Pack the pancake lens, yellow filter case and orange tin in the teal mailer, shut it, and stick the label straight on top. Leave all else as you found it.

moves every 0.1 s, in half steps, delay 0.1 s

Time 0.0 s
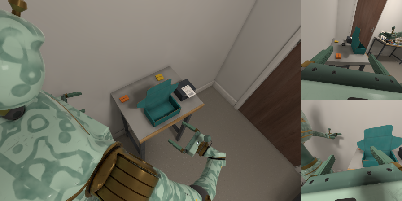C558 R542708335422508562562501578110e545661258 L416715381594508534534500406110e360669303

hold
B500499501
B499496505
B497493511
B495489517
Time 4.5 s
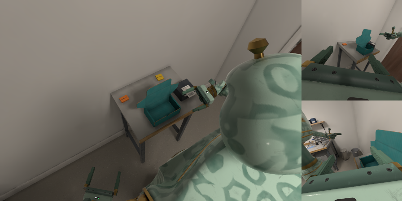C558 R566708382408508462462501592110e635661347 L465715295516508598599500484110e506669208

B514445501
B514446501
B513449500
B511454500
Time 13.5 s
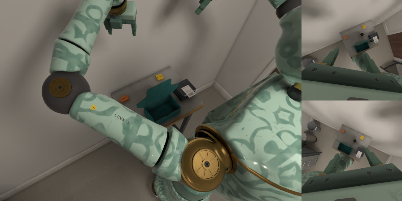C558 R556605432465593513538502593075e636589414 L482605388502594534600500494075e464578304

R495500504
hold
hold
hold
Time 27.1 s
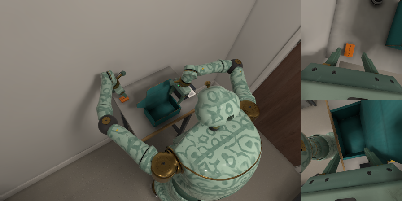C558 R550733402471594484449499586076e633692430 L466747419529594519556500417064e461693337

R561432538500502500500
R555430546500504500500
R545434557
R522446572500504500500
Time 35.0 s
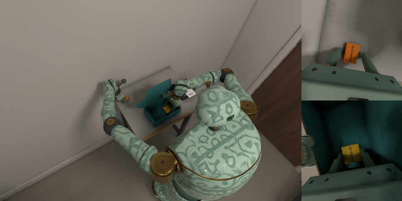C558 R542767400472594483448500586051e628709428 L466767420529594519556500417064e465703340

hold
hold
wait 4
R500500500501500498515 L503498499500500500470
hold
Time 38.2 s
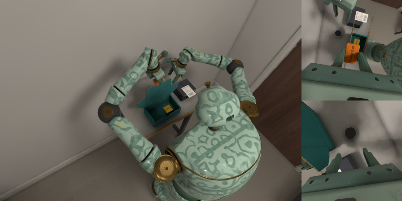C558 R545741445467594491475500597066e635692430 L524691401528594519554501416039e467663337

R411538477502508501500 L556570452498502499500
R430532480501508503500 L548592482498502499500
R451522486 L538602504
R477510493 L534604513
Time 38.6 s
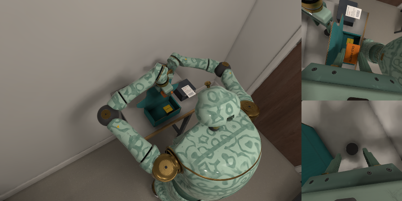C558 R528748441466594493480500598066e618697429 L535708394529594518553500415039e465671338

L532602516501502498500
L532602516
L528594516
L522578514
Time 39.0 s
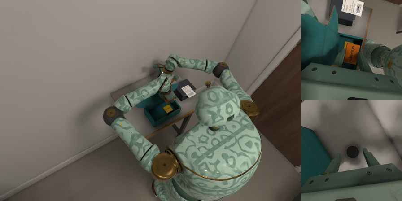C558 R526749441466594494481500598066e616698429 L542732398529594518552500415039e468687345

L514552507
L505522503
hold
L501498498500502500500
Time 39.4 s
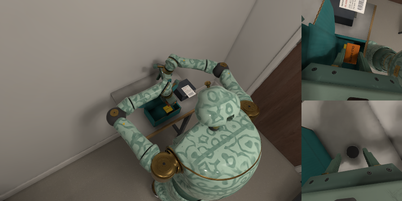C558 R526749441466594494481500598066e616698429 L544739399529594518552500415039e470691346

hold
hold
R501520498500500500514 L496522503
R502540496 L495548506
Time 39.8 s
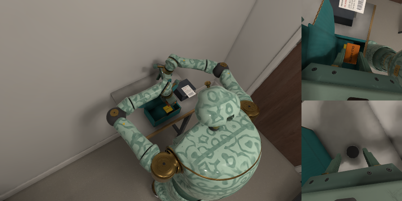C558 R526749441466594494481500598067e616698429 L544740399530594518552500414039e470691346

R502554496 L495566506
R501556498 L495568504
R501552498 L496562503
R501542498 L498552504
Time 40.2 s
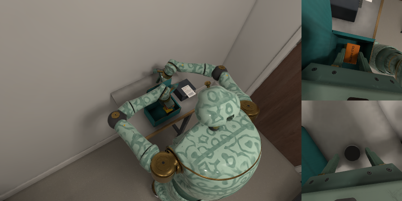C558 R526762440466594493480500598080e616705428 L543755400530594518551500414039e470700346

R501532498 L498540504
R500522500 L499526502
R501512498 L500514500
hold
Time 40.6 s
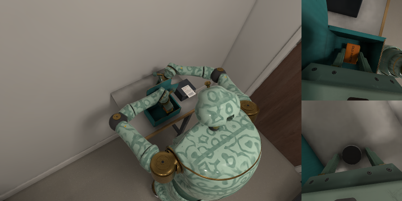C558 R526768440466594493480500598080e615708427 L542762401529594518551500414039e471703345

hold
hold
R500498500500500500469 L501498498500500500511
hold
hold
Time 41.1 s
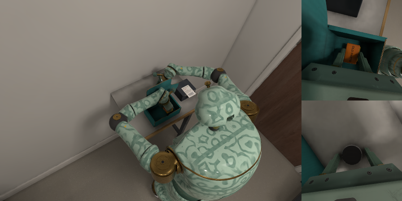C558 R526768440466594493480500598055e615708427 L542762401529594518551500414050e471704345

hold
R501488498 L501488498
R501468498500500500494 L502468496
R499444497 L502442492e494476499
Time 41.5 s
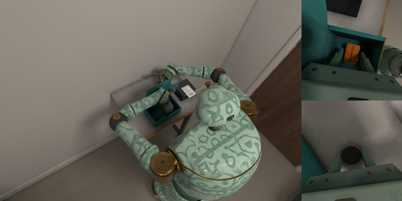C558 R526767440466594493480500598055e615708427 L542761401529594518552500414050e471703345

R497426492 L500420487501500498500
R494410486500496500500 L484412478503500495500
R490400479501494498500 L458420467506500488500
R489394474501492498500 L439430457510502480500
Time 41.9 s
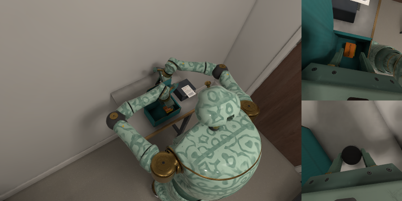C558 R526749438466594493479500598055e615697429 L540744398532593520552500414050e464695340

R488396471500492500500 L430438453512502477500
R489394474500492500500 L425442453512502477500
R489394474500494500500 L424442452512504477500
R487394473500494500500 L423442454513504475500
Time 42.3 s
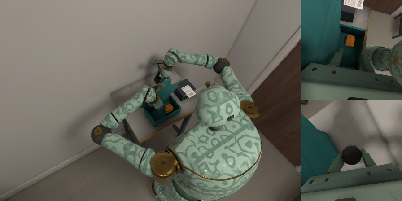C558 R523730434467594492474499597055e613687429 L527732389545585526551500414050e453696323

R487394473500492500500 L422444455513502475500
R493398470498492499500 L418446471514502473500
R500400462500492500500 L411450497516502470500
R511414447500492500500 L415464530516504470500
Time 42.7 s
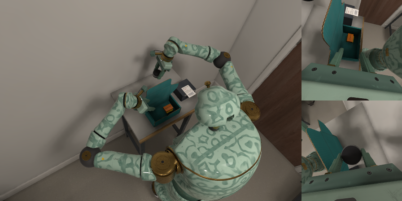C558 R521707428468594490469500595055e608674427 L509719381560572534549500413050e446697299

R526432428500492500500 L423478562517504471500
R541458415500492500500 L433492582516502472500
R553484410498490499500 L436502589514500473500
R552514412498490499500e528522512 L443518572515500476500
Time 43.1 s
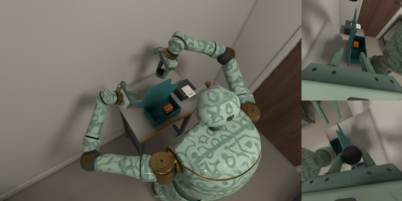C558 R525692413468594489464499593055e611666425 L492714392575553539547499412050e446701300

R543542416498490499500 L452542541513500480500
R526570432498492499500 L474558516508500484500
R509588453498492499500 L506560501505500491500
R495602470498492499500 L528556499
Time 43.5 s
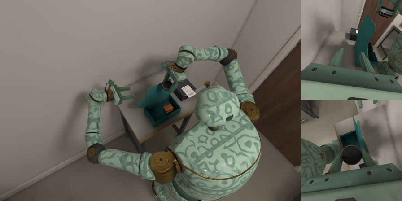C558 R533700396469594486457499590055e615672428 L483721402583537542546500411050e449709308

R489604483500492500500 L532546499
R484606487499492502500 L523530498
R483604489499492502500 L511512497
R485594490500494500500
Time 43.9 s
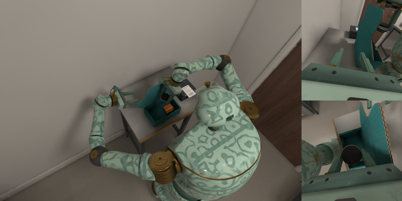C558 R531723391470594484452500588055e613685429 L488732402583536543546500411050e451715307

R487578491500496500500
R492552494
R497522496502498501500
hold
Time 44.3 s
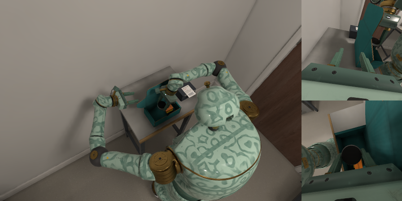C558 R528740390471594482449500586055e610695429 L488732402583536543546500411050e451715306

R501496498500500500500
hold
R502512501 L502500501
R502540501
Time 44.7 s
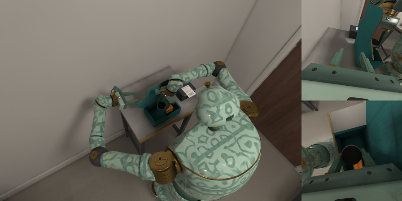C558 R528741390471594483448500586055e610696429 L488732402583536543546500411050e451715306

R501564503
R499576506
R497574505
R498568504
